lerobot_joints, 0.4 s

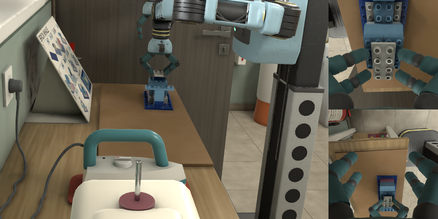R joints 114 73 -102 122 -79 96 52, 392 -282 197, 0 0 -100, -100 5 0, 76, tips 19 -46 131, 19 46 131, -19 46 131, -19 -45 131. L joints 96 8 -101 97 -85 80 85, 386 -52 97, 0 0 -100, 100 -5 0, 35, tips 19 26 110, 19 -26 110, -19 -26 110, -19 26 110. Torso joints 658. Base. Camera 583 1559 506, -13 -94 -31, -99 12 6
{"right_j1.pos": 114.2, "right_j2.pos": 73.0, "right_j3.pos": -102.4, "right_j4.pos": 122.2, "right_j5.pos": -78.5, "right_j6.pos": 95.5, "right_j7.pos": 51.7, "right_grip.pos": 68, "right_thumb_x.pos": 18.7, "right_thumb_y.pos": -46.2, "right_thumb_z.pos": 131.4, "right_index_x.pos": 18.6, "right_index_y.pos": 46.5, "right_index_z.pos": 131.1, "right_middle_x.pos": -18.6, "right_middle_y.pos": 45.6, "right_middle_z.pos": 131.0, "right_ring_x.pos": -18.6, "right_ring_y.pos": -45.5, "right_ring_z.pos": 130.9, "left_j1.pos": 96.2, "left_j2.pos": 8.1, "left_j3.pos": -100.7, "left_j4.pos": 97.1, "left_j5.pos": -85.3, "left_j6.pos": 79.6, "left_j7.pos": 84.9, "left_grip.pos": 31, "left_thumb_x.pos": 18.6, "left_thumb_y.pos": 25.7, "left_thumb_z.pos": 110.3, "left_index_x.pos": 18.6, "left_index_y.pos": -25.6, "left_index_z.pos": 110.4, "left_middle_x.pos": -18.6, "left_middle_y.pos": -25.6, "left_middle_z.pos": 110.2, "left_ring_x.pos": -18.6, "left_ring_y.pos": 25.7, "left_ring_z.pos": 110.3, "t1.pos": 657.6, "forward.pos": 0.0, "left.pos": 0.0, "turn_left.pos": 0.0}

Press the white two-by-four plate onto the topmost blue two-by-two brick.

{"right_j1.pos": 114.2, "right_j2.pos": 73.0, "right_j3.pos": -102.4, "right_j4.pos": 122.2, "right_j5.pos": -78.5, "right_j6.pos": 95.5, "right_j7.pos": 51.8, "right_grip.pos": 68, "right_thumb_x.pos": 18.7, "right_thumb_y.pos": -46.6, "right_thumb_z.pos": 131.4, "right_index_x.pos": 18.6, "right_index_y.pos": 46.6, "right_index_z.pos": 131.2, "right_middle_x.pos": -18.6, "right_middle_y.pos": 45.6, "right_middle_z.pos": 131.1, "right_ring_x.pos": -18.6, "right_ring_y.pos": -45.3, "right_ring_z.pos": 131.0, "left_j1.pos": 98.8, "left_j2.pos": 10.5, "left_j3.pos": -98.3, "left_j4.pos": 99.2, "left_j5.pos": -82.7, "left_j6.pos": 82.1, "left_j7.pos": 84.4, "left_grip.pos": 32, "left_thumb_x.pos": 18.6, "left_thumb_y.pos": 25.9, "left_thumb_z.pos": 110.4, "left_index_x.pos": 18.6, "left_index_y.pos": -26.0, "left_index_z.pos": 110.5, "left_middle_x.pos": -18.6, "left_middle_y.pos": -26.0, "left_middle_z.pos": 110.4, "left_ring_x.pos": -18.6, "left_ring_y.pos": 25.8, "left_ring_z.pos": 110.4, "t1.pos": 657.6, "forward.pos": 0.1, "left.pos": -0.1, "turn_left.pos": 0.0}
